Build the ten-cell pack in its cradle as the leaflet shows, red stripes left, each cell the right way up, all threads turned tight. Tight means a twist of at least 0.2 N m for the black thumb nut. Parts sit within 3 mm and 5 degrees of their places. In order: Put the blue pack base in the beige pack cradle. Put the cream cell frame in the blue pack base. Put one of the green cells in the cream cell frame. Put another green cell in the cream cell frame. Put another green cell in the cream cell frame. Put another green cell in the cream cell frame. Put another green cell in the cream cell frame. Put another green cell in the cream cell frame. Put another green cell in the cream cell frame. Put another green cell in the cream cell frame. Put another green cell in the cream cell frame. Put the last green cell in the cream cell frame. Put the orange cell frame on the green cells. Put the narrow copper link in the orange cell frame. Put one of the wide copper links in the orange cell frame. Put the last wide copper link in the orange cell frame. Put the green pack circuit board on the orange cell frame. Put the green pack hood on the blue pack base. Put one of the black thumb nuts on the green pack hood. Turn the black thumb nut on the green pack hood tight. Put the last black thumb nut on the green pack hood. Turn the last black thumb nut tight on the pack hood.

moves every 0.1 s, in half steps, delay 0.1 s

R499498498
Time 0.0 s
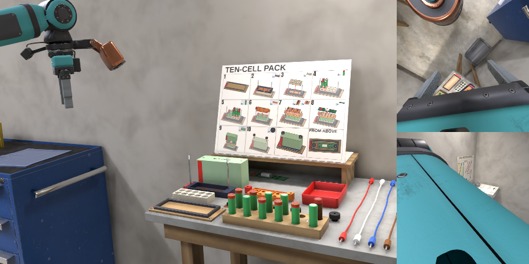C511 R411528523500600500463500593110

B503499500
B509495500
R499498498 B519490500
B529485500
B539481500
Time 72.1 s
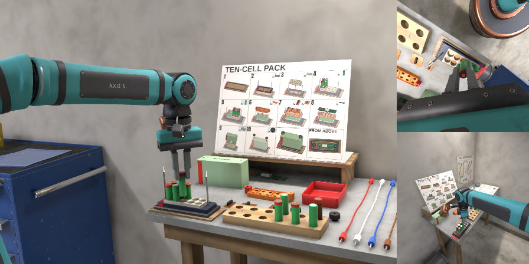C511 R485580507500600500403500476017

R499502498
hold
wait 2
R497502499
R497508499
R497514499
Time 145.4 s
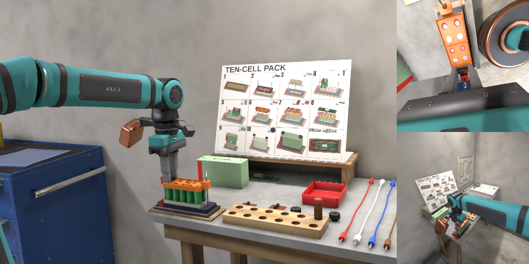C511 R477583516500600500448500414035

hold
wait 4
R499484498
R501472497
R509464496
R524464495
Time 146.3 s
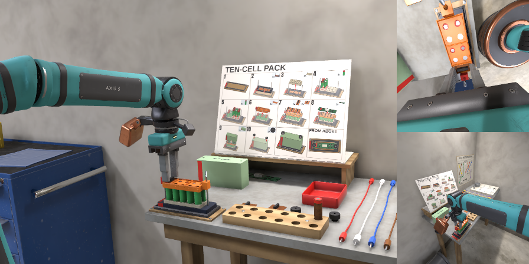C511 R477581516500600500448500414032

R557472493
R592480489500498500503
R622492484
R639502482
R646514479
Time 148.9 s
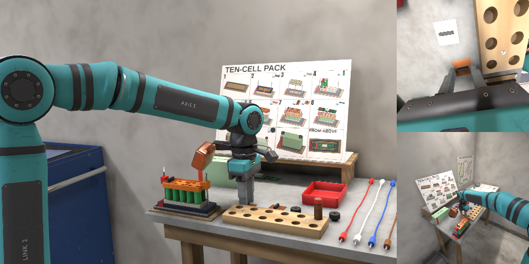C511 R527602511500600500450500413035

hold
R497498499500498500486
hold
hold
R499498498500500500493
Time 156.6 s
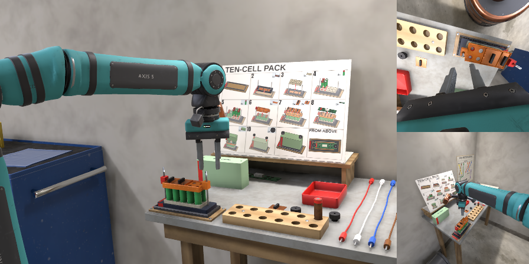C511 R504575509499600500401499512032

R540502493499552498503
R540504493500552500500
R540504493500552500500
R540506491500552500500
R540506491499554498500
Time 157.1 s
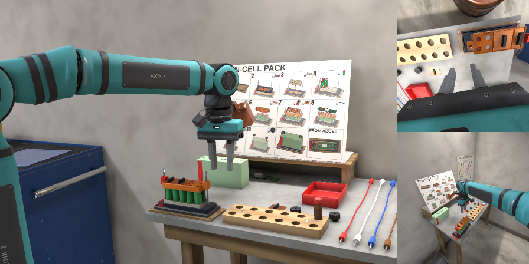C511 R513576508499600500413499550035

R540506493499554498500
R540506493499552498500
R542508493500552500500
R540510493500552500500
R540510493500552500500
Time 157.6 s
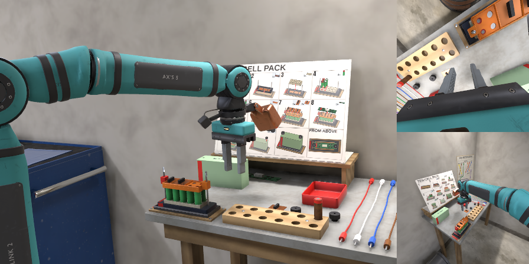C511 R522577507499600500437500577035

R538510492499552498500
R538510492499552498500
R538512492499552498500
R536514493500554500500
R534514494500554500500
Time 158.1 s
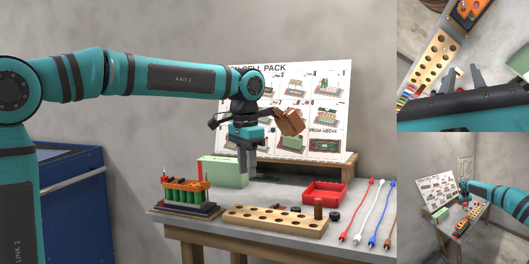C511 R530580506500600500468500595035

R534516494500554500500
R532516494500552500500
R530518495499552498500
R528518494499552498500
R528518494499552498500
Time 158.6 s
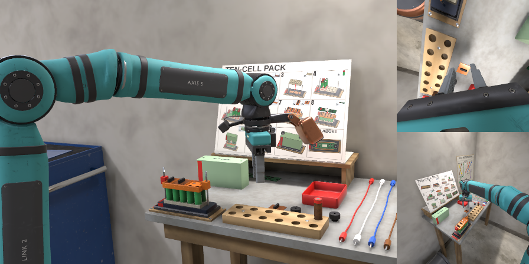C511 R536583505499600500501500600035

R528522494500552500500
R528524494500552500500
R528530494500552500500
R526538495500550500500
R526548496500548500500
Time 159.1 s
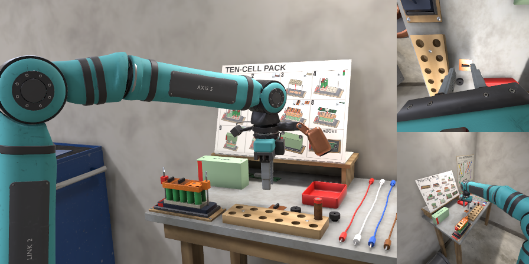C511 R541588504500600500536500593035

R520552497500536500500
R512548498500524500500
R503530497
R501514497
hold
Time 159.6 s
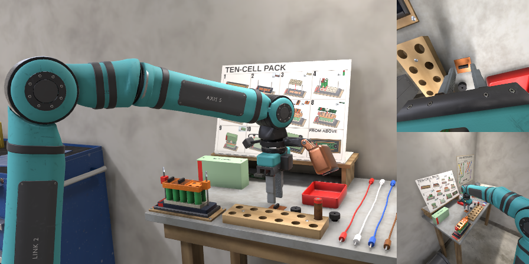C511 R545597504499600500557500582035

hold
hold
hold
R500502500
R500506500
R500510500
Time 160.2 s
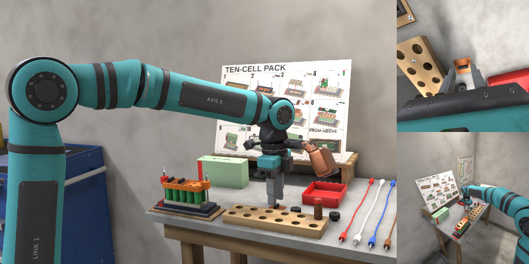C511 R545598504500600500557500582035

R499514498
R499516498
R499518498
hold
hold
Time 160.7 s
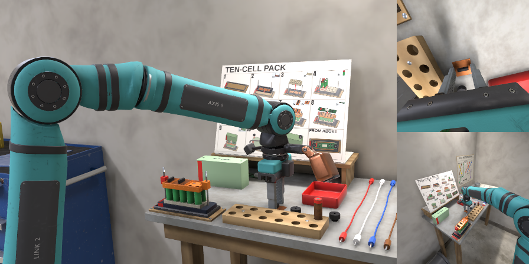C511 R546602504499600500557500582035

hold
R497498499500500500486
hold
hold
R499498498500500500493
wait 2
R500486500
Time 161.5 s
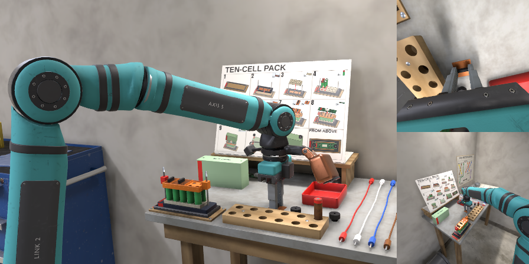C511 R546602504499600500557500582025

R498470501
R494442500
R487418500
R474394499502498499500
R458382501504498500500
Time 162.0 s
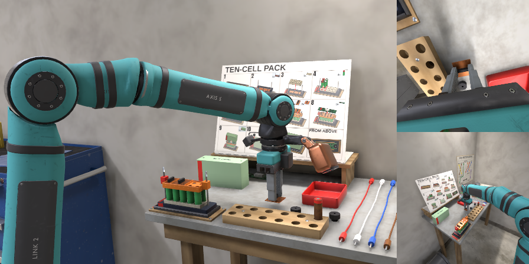C511 R545594504500600500557500582025

R435380503504496500500
R414388505507496502500
R397402505507496502500
R384416505507496502500
R374432505508496503500
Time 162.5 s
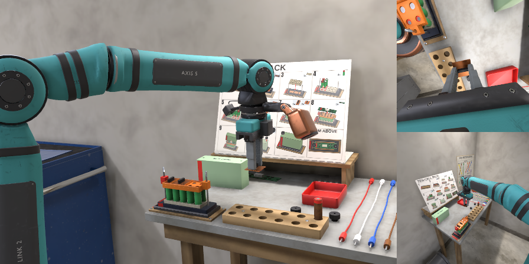C511 R531572505499600504555497583025

R366446508508496503500
R362460507510496503500
R362474507510496503500
R376488506510496503500
R397502505
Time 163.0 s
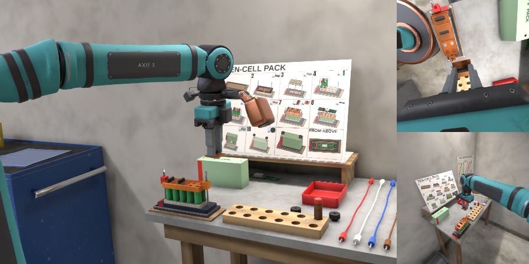C511 R505563506498600509553493584025

R430520503505498502500
R460536502
R481560501
R491578499
R496574500
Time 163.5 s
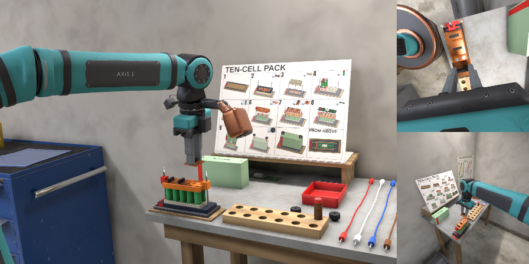C511 R494572507496599512552492585025

R497558499
R499534498
R499516498
hold
hold
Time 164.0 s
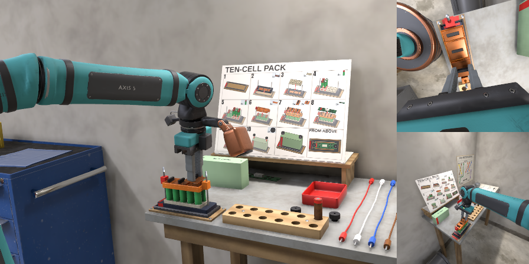C511 R494579506496599512552492585025

hold
R499506498
R499512498
R499512498
hold
R500502494
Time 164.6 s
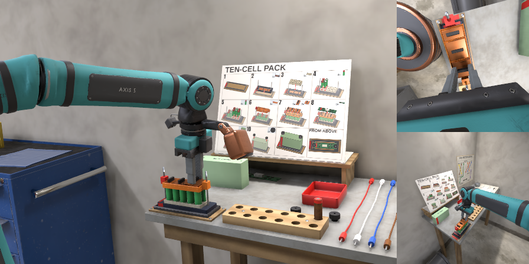C511 R494581506496599512552492585025

R500500489
hold
R500498494497500499500
R499502496490498497500
R497504499483500496500
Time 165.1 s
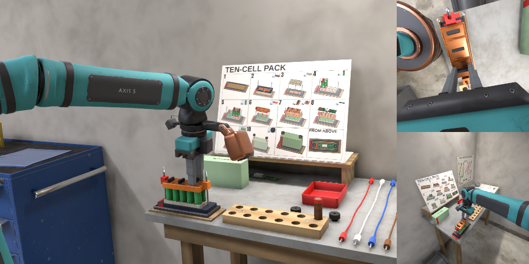C511 R494582505497599511552492585025

R496506501481500494500
R495506504483500496500
R495504504488500496500
hold
hold
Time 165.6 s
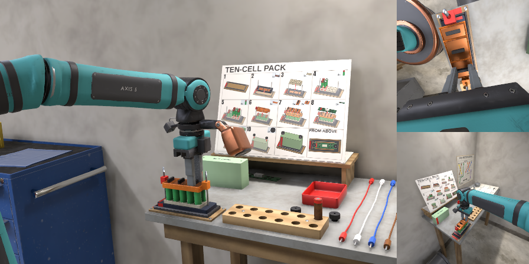C511 R493583506500600500552500585025

R498500501
hold
hold
R498500501500500500510
R498500501500500500507
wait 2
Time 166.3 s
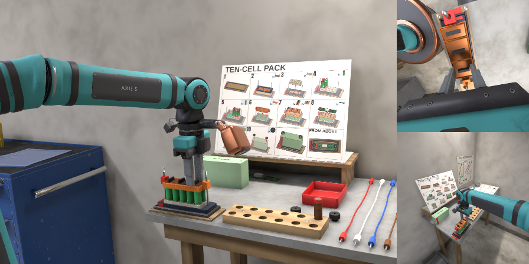C511 R493583506500600499552501585034

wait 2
R499486498
R499472498
R500456500502500499500
R503452503504500499496
R520466518511502494500
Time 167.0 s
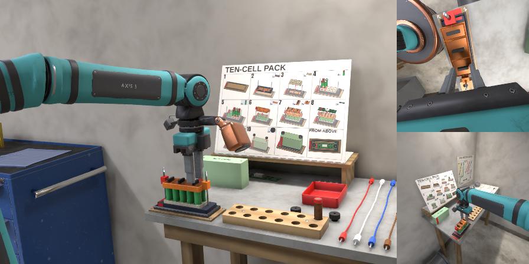C511 R494580506500600500552500585032

R541482536518502487494
R566502556528504479500
R586514570534506472495
R603522585538508471500
R613530594540508470496
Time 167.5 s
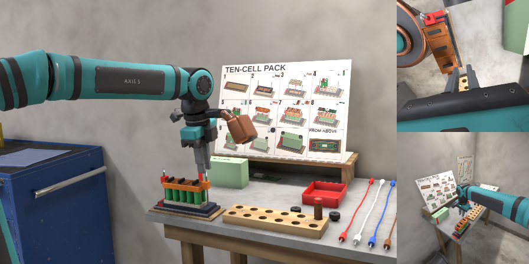C511 R502577514509599512553485584018

R619534600540508470500
R620536602540508470496
R621538600540506470500
R619540600539506473497
R619542600541506472500
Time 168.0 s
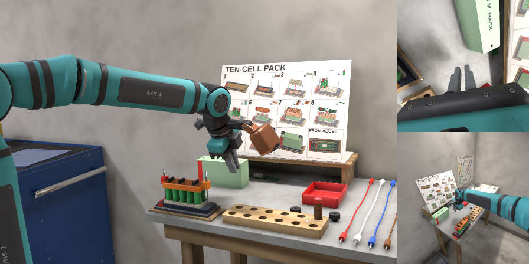C511 R525583533528589536551455573010

R617544599541506472495
R608546594539506473500
R596544584536506476500
R574538566527506481500
R552530547
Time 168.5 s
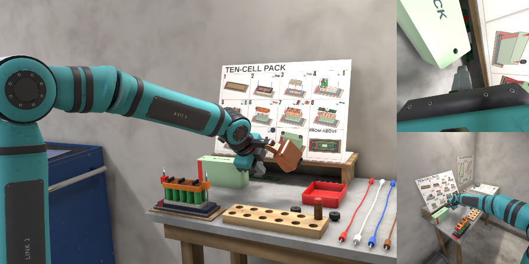C511 R546592553543571556543430557000

R529518525
R513508512
hold
R500498500502500499500
hold
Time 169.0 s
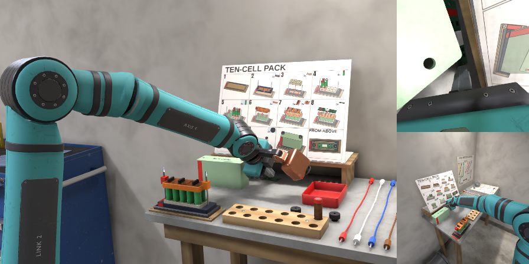C511 R553597559547565560540424551000

hold
hold
R504500505500498500500
R507504512500496500500
R510508520500492500500
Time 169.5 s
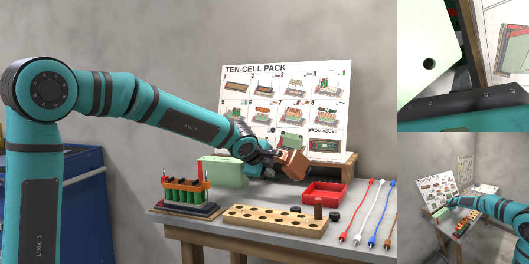C511 R553597559547565560540424550000

R510512522500490500500
R510514520502490499500
R508516514502492499500
R504514509
R501512504
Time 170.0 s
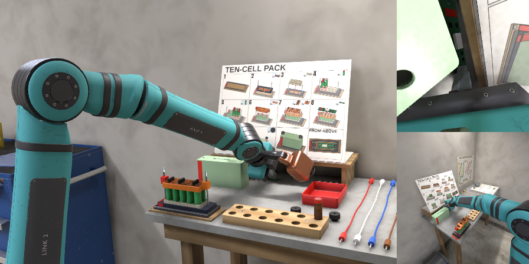C511 R555600563544564563537423552000

hold
R500504500
hold
hold
hold
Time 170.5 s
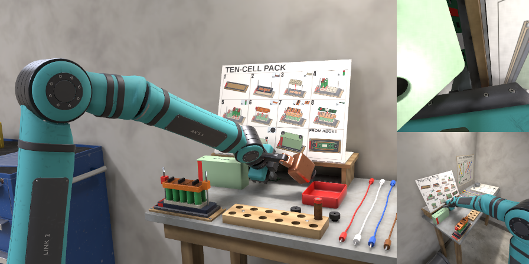C511 R556601564544564563537423552000

R499502492498500501500
R499504481496500501500
R499504462493504505500
R499504447488506509500
R499504436482512515500
R502504431475516520500
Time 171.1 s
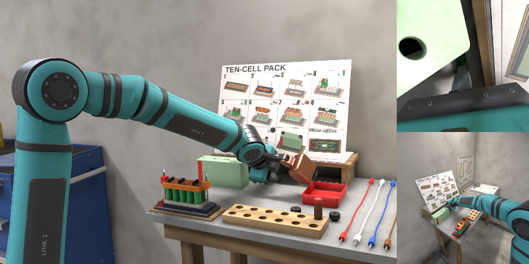C511 R556601558543568559540427555000

R503506428471522524500
R503506428468526527500
R503506428468528527500
R505506428468528529500
R504506426469528531500
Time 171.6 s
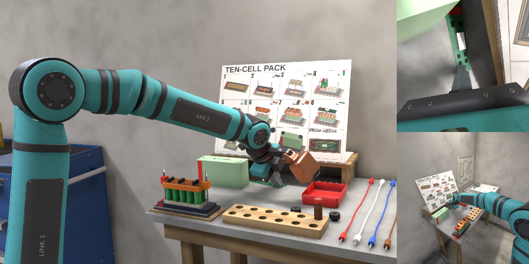C511 R556602545537584539560446559000

R504506426470528533500
R503506424470526533500
R503506424472524532500
R501506425476520528500
R501506429483516523500
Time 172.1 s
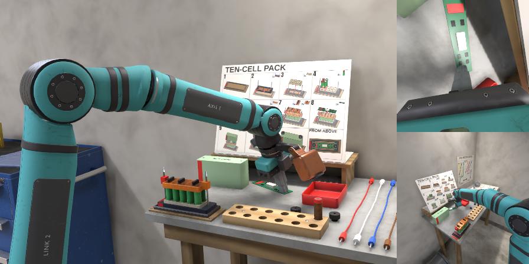C511 R557602531523596517578472555000

R498504439489510515500
R499504453493506509500
R499504470
hold
hold
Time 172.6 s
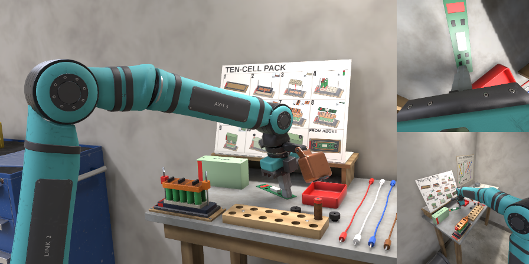C511 R557602523517598511582480553000

hold
hold
R499492496
R498478501498502501510
R491464516497504508500
R482456537492506514522
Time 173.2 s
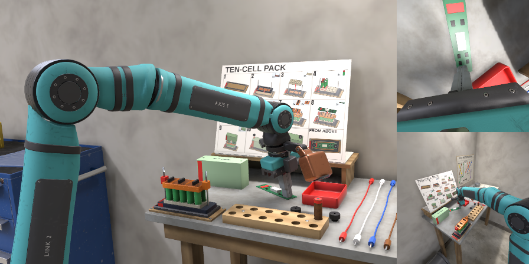C511 R557600523516598510583481553010

R472466562487510522500
R467482577484512525504
R472500568487510522500
R478510549489508517500
R488510524495504510500
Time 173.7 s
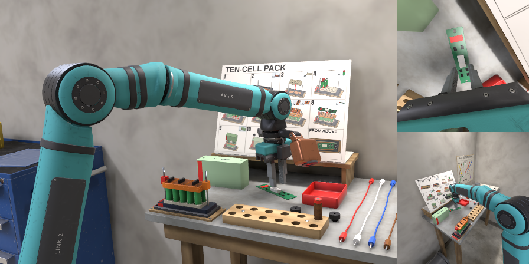C511 R553597534503600502588496548026

hold
hold
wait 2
R499500498
R499504498
R499510498
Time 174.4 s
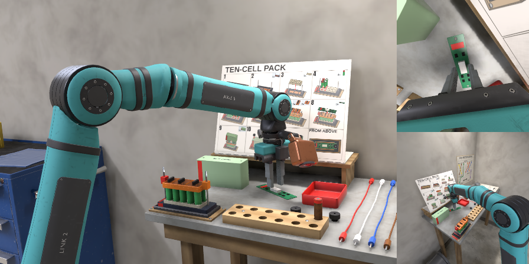C511 R552599537500600500588500547026

R499514496
R499516496
R499516496
R499512498
hold
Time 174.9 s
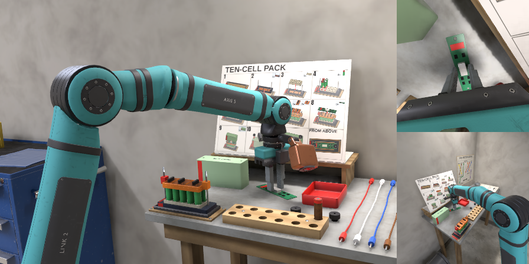C511 R552601536500600500588500547026

hold
hold
R497498499500500500484
hold
hold
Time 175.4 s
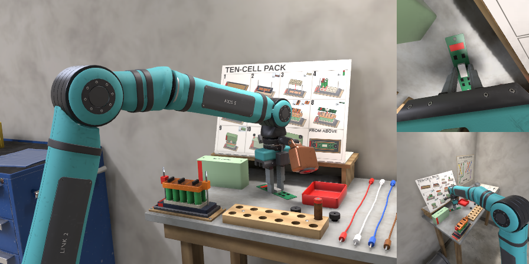C511 R552603537500600500588500547016

hold
R499498498500500500494
R499498498500500500504
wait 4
R499484498
R499468498
R497436497
R492410495500498500500
R474388488500492500500
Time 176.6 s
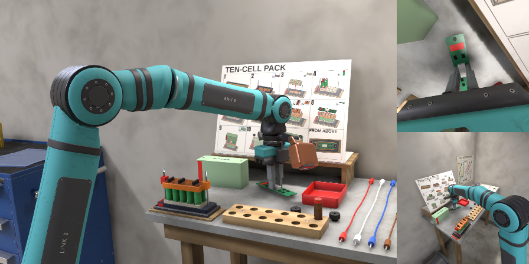C511 R552599537500600500588500547015

R454380481500486500500
R427386470500480500500
R407400463500476500500
R391418456500474500500
R382432453500474500500
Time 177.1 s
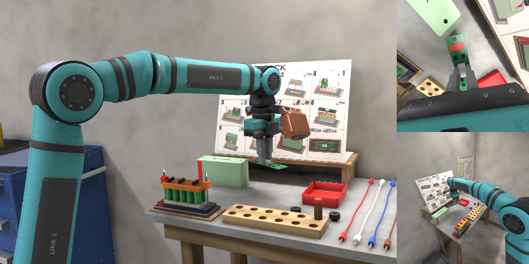C511 R542578533500600500583500555015

R375446451501474502500
R370458449501474502500
R366470446501474502500
R366478446500472500500
R364486446500472500500
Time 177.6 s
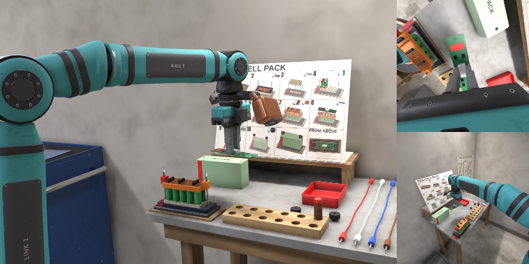C511 R518568523500600500572500569015

R366496446500470500500
R374506449500470500500
R389516454501472502500
R416522465501478502500
R444524476501484502500
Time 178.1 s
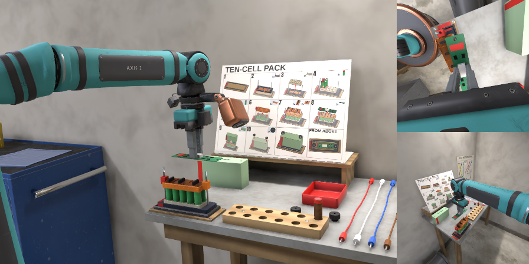C511 R491568512500600500556500583015

R470518488
hold
hold
hold
hold
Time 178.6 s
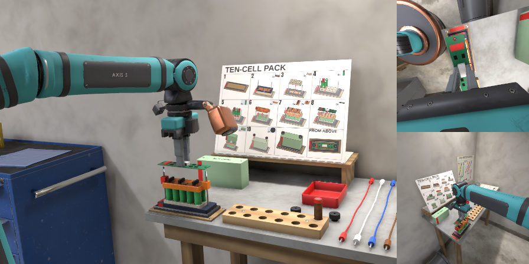C511 R486571510499600500551500586015

R499502498
R499506498
R499512498
R499514498
R497520499
R497524499
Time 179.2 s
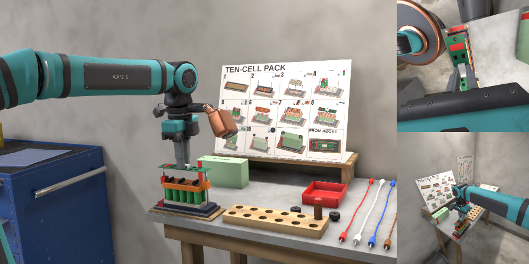C511 R486573510500600500551500586015

R497530499
R499532498
R499528498
R499520498
R497512499
